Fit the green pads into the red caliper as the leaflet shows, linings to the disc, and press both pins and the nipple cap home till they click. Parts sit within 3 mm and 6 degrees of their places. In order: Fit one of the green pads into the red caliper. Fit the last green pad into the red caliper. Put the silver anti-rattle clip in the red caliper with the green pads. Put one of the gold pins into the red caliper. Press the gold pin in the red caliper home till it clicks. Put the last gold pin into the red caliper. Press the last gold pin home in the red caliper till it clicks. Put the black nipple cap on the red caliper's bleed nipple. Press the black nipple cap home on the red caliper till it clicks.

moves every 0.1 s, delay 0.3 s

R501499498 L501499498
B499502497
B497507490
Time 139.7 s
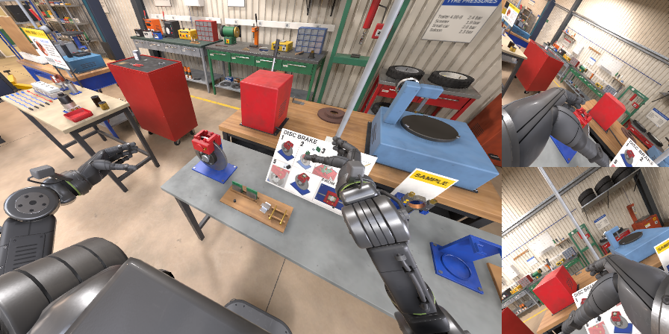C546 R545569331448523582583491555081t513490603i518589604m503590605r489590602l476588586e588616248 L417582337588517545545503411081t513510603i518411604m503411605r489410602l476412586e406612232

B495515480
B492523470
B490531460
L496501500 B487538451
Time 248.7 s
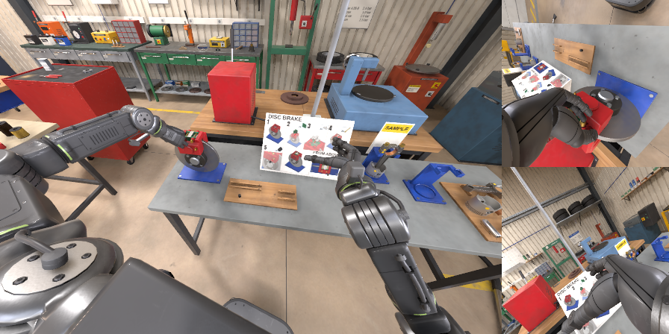C546 R545570331448523582583491555081t513490603i518589604m503590605r489590602l476588586e589616248 L423609390474566571413453512022t513478605i520444606m506444604r492466555l482467550e390561296

Lm498496503
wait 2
L501499500
L502499493m497495504
L507501479499498499500m497495503
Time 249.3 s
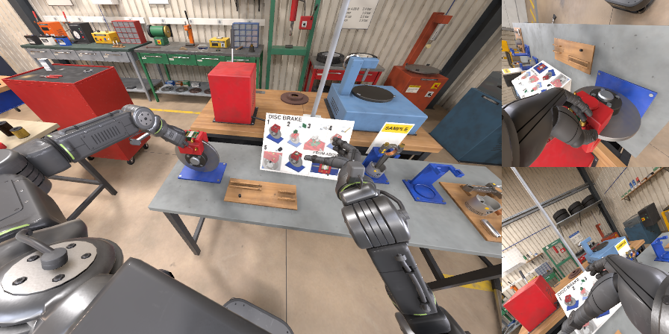C546 R545569331448523582583491555081t513490603i518589604m503590605r489590602l476588586e589616248 L424609391474566571413453512022t513478605i520444606m506444604r492466555l482467550e390561297

L515502466496497497500
L529504458493495495500m500500499
L542506456490494493500m502503498
L552512460487493491500m502504498
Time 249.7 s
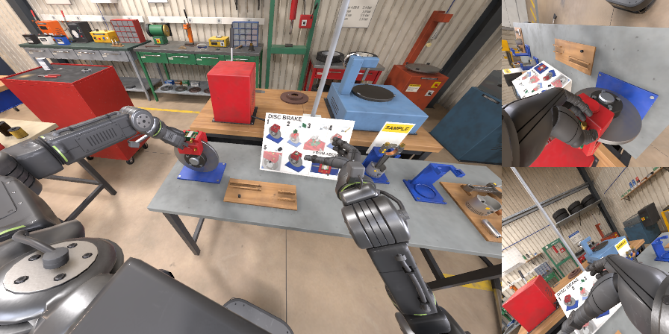C546 R545570331448523582583491555081t513490603i518589604m503590605r489590602l476588586e588616246 L425610384474567569412454511024t513478605i520443606m503439608r492466555l482467550e387558291

L557518466485492490500
L557525473483491490500
L556531478482490489500
L552538484482490489500
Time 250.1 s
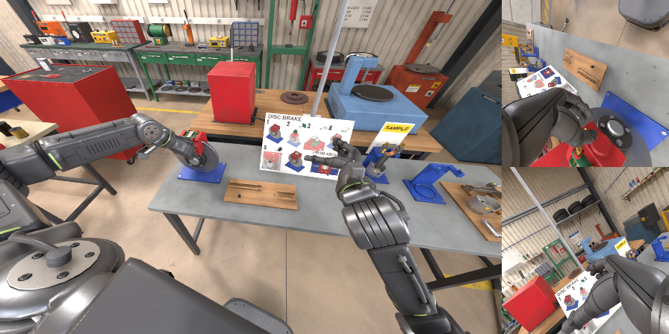C546 R545570331448523582583491555081t513490603i518589604m503590605r489590602l476588586e588616247 L441614371475578558407463509022t513478605i520444606m505443606r492466555l482467550e387559292

L549544490482490488500e525527528
L547548494482490488500
L546549497483490488500
L546550498483490489500
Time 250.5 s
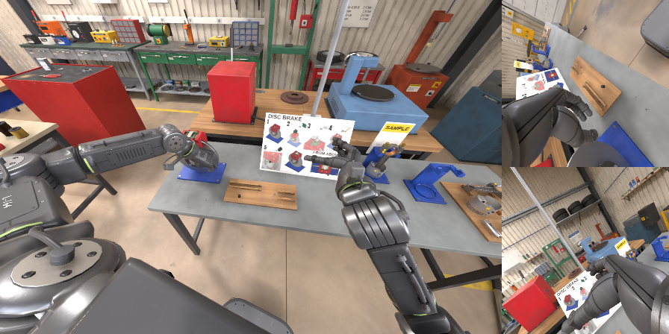C546 R545570331448523582583491555081t513490603i518589604m503590605r489590602l476588586e588616247 L459627365481591537403477504022t513478605i520444606m505443606r492466555l482467550e394567300

L544550498483490489500
L540546498484490490500
L535540498487491491500
L526529498491493493500
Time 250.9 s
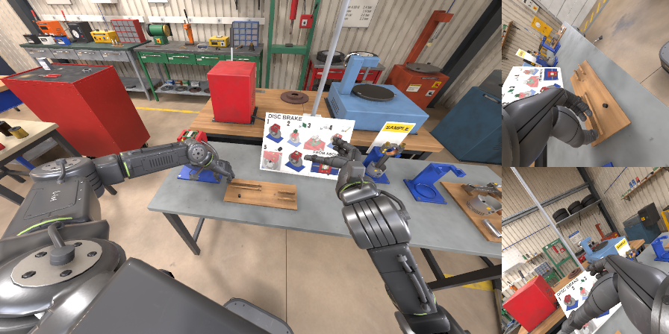C546 R545569331448523582583491555081t513490603i518589604m503590605r489590602l476588586e588616247 L475644364490598515401491496022t513478605i520444606m505443606r492466555l482467550e405578309

L517519499494496495500
L508510499
hold
L501500499
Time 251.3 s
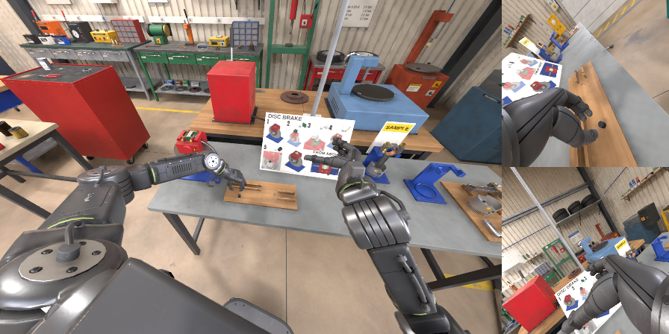C546 R544569331448523582583491555081t513490603i518589604m503590605r489590602l476588586e588616247 L485656363499600501401499488022t513478605i520444606m505443606r492466555l482467550e414587312

hold
hold
L501504499
L501511498
L501517498
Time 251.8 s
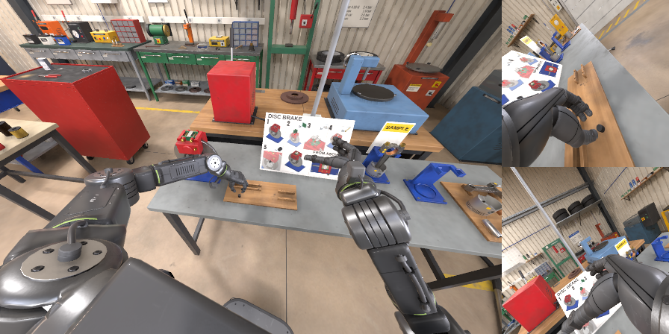C546 R545569331448523582583491555081t513490603i518589604m503590605r489590602l476588586e588616247 L486657363500600500401500487022t513478605i520444606m505443606r492466555l482467550e415588312

L501520498
L500519499
L500515499
L500509499
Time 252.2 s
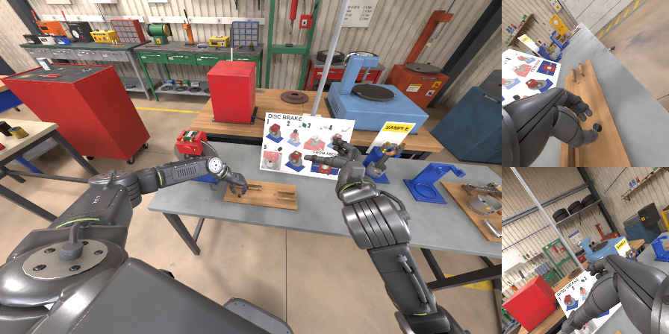C546 R545569331448523582583491555081t513490603i518589604m503590605r489590602l476588586e588616247 L486662363500600500401500488022t513478605i520444606m505443606r492466555l482467550e417590312

hold
hold
Lt500497500i500505500m500503500
Lt500495500i500507500m500506500
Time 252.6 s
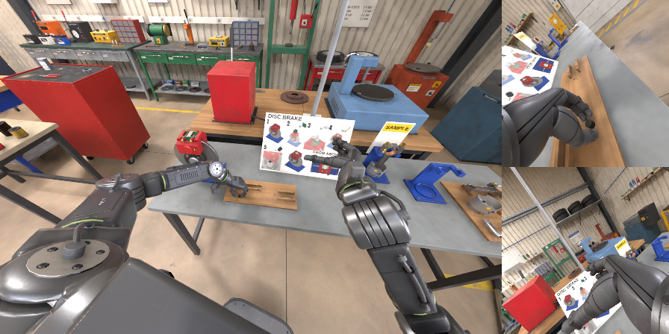C546 R545569331448523582583491555081t513490603i518589604m503590605r489590602l476588586e588616247 L486666363500600500401500487022t513478605i520444606m505443606r492466555l482467550e418592311

Lt500495500i500507500
Lt500495500i500507500m500506500
Lt500495500i500507500m500506500
Lt500495500i499507499m500506500
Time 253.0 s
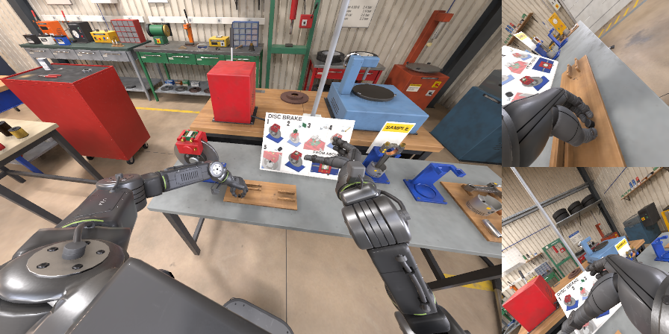C546 R545569331448523582583491555081t513490603i518589604m503590605r489590602l476588586e588616247 L486666363500600500401500487013t513474605i520449606m505448606r492466555l482467550e418592311

Lt500499500i499504499m500502499
Lt501493498i499504498m500502498l500500499
Lt501488496i499505498m500504497r500500498l500500498
Lt502485494i498506497m500505497l501500498
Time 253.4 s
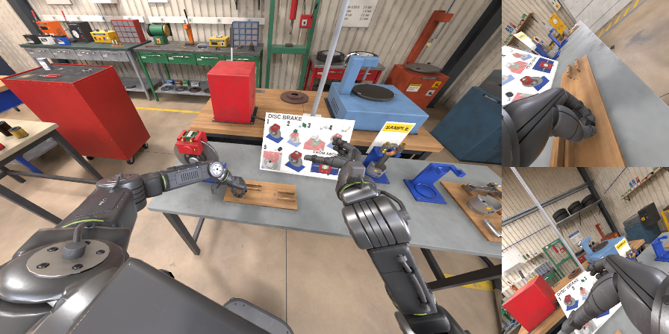C546 R545569331448523582583491555081t513490603i518589604m503590605r489590602l476588586e588616247 L486666363500600500401500487006t512473605i520455606m505452606r492466555l482467550e418592311

Lt502487495r500500498l501500498
Li498507497m499507497r500500498l501500498
Lr500500498
Lr500500498l500500498
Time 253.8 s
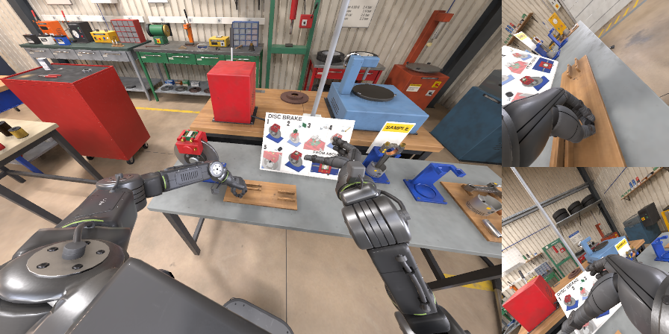C546 R545569331448523582583491555081t513490603i518589604m503590605r489590602l476588586e588616247 L486666363500600500401500487004t512470604i520454606m506452605r492466553l483467548e418592311

hold
Lr500500498l500500498
hold
L500496499
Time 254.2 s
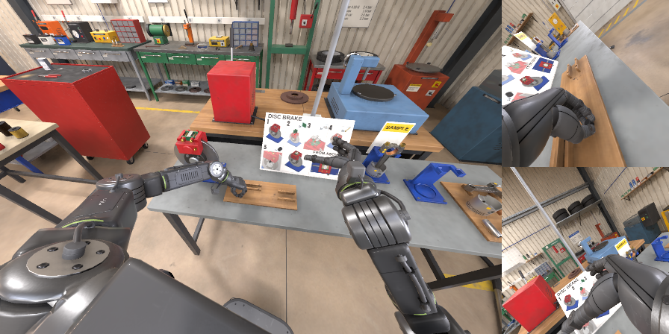C546 R545569331448523582583491555081t513490603i518589604m503590605r489590602l476588586e588616247 L486666363500600500401500487003t513470604i521455605m505452605r492466551l482467546e418592311

L500492499r500500498l500499499e498494502
L500484499e495490503
L500477498e492487502
L500473499500499499500e491487502
L501474499r499499499l500499499
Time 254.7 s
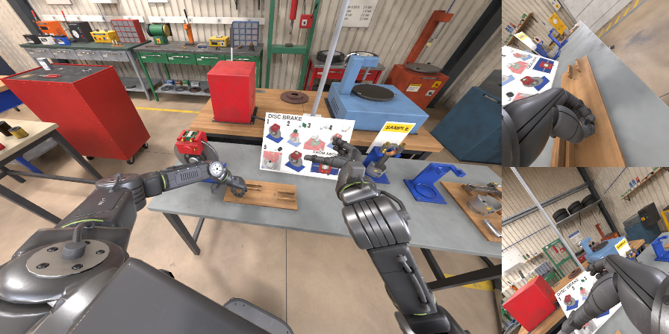C546 R545569331448523582583491555081t513490603i518589604m503590605r489590602l476588586e588616247 L486665363500600500401500487003t513470604i521455605m505452605r492466549l482467544e417591312

L500481499
L501489498
hold
hold
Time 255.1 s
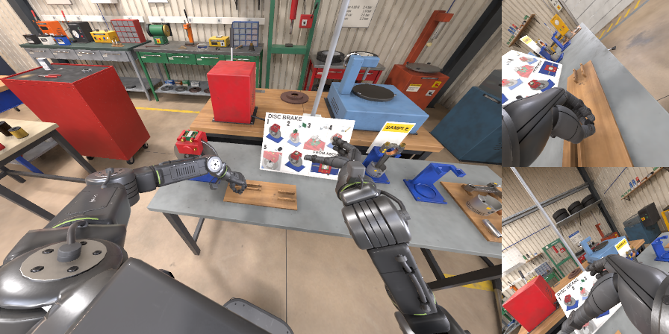C546 R545569331448523582583491555081t513490603i518589604m503590605r489590602l476588586e588616247 L486656363500600501401501487003t513470604i521455605m505452605r492465548l482466543e414586312

Lr500499499
L500499499
hold
L499497499502502502500
L497493498504504503500
L494488497508507506500
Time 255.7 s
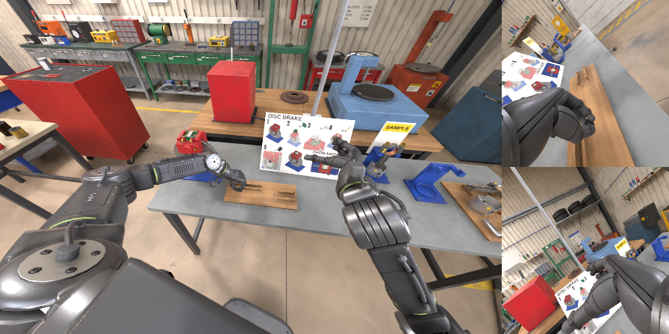C546 R545569331448523582583491555081t513490603i518589604m503590605r489590602l476588586e588616247 L486655363501600500401501487003t513470604i521455605m505452605r491464547l482465543e414586312

L490483496511510508500
L488480495514513509500
L486479495515514510500
L486479496515514510500
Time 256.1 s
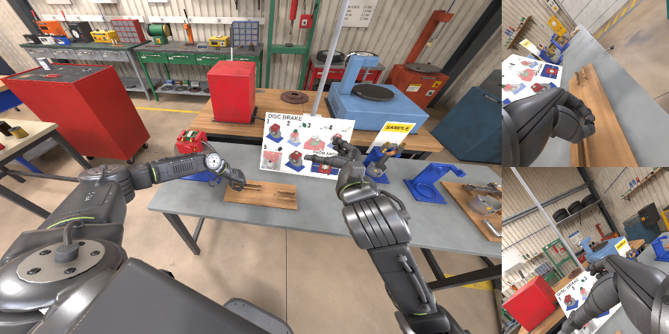C546 R545569331448523582583491555081t513490603i518589604m503590605r489590602l476588586e588616247 L485653363496600506400497492003t513470604i521455605m505452605r491464547l482465543e412583312

L485480497515514511500
L485481497515514511500
L485481498515514511500
L484482498515514510500
